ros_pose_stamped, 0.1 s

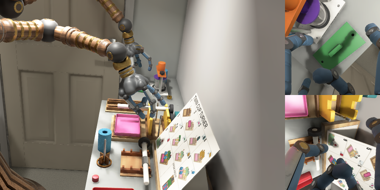R 746 -160 173, 50 -23 -84, 58 -63 52, 36, tips 0 -28 179, 109 0 179, 0 27 179, 26 0 113. L 729 514 98, 34 -6 -94, -16 -99 0, 192, tips 0 107 179, 72 0 179, 0 -104 179, 26 0 114. Base. Camera 627 -1335 826, 7 90 -43, 100 -3 9
right_pose: {position: {x: 0.7459, y: -0.1602, z: 0.1732}, orientation: {x: 0.883, y: 0.374, z: 0.193, w: 0.211}}
right_gripper: {position: 0.0355}
right_thumb: {thumb_x: 0.0000, thumb_y: -0.0277, thumb_z: 0.1792}
right_index: {index_x: 0.1094, index_y: 0.0000, index_z: 0.1790}
right_middle: {middle_x: 0.0001, middle_y: 0.0275, middle_z: 0.1787}
right_ring: {ring_x: 0.0257, ring_y: 0.0000, ring_z: 0.1132}
left_pose: {position: {x: 0.7292, y: 0.5142, z: 0.0981}, orientation: {x: 0.981, y: -0.081, z: 0.174, w: 0.015}}
left_gripper: {position: 0.1920}
left_thumb: {thumb_x: 0.0000, thumb_y: 0.1072, thumb_z: 0.1788}
left_index: {index_x: 0.0721, index_y: 0.0000, index_z: 0.1791}
left_middle: {middle_x: -0.0002, middle_y: -0.1044, middle_z: 0.1794}
left_ring: {ring_x: 0.0258, ring_y: 0.0000, ring_z: 0.1137}
base: {forward: 0.0000, left: 0.0000, turn_left: 0.000}

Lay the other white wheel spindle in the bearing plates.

right_pose: {position: {x: 0.7377, y: -0.1900, z: 0.1656}, orientation: {x: 0.846, y: 0.445, z: 0.203, w: 0.212}}
right_gripper: {position: 0.0353}
right_thumb: {thumb_x: 0.0000, thumb_y: -0.0281, thumb_z: 0.1793}
right_middle: {middle_x: 0.0001, middle_y: 0.0276, middle_z: 0.1788}
right_ring: {ring_x: 0.0256, ring_y: 0.0000, ring_z: 0.1131}
left_pose: {position: {x: 0.7295, y: 0.5142, z: 0.0979}, orientation: {x: 0.981, y: -0.081, z: 0.174, w: 0.015}}
left_gripper: {position: 0.1922}
left_thumb: {thumb_x: 0.0000, thumb_y: 0.1079, thumb_z: 0.1787}
left_index: {index_x: 0.0729, index_y: 0.0000, index_z: 0.1795}
left_middle: {middle_x: -0.0002, middle_y: -0.1044, middle_z: 0.1793}
left_ring: {ring_x: 0.0259, ring_y: 0.0000, ring_z: 0.1138}
base: {forward: 0.0000, left: 0.0003, turn_left: 0.000}
